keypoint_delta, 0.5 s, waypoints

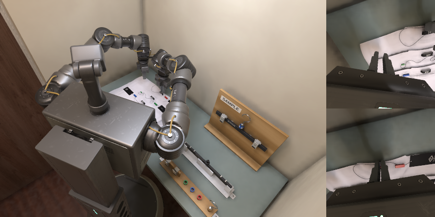R 29 983 973, 0 100 1, 68 0 -74, 5. L -98 941 1066, 0 100 0, 23 0 -97, 14. Base. Camera 1005, 2 77 64, 100 -3 0

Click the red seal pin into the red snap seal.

R498498498515500508508500515 L500500500 B500500500
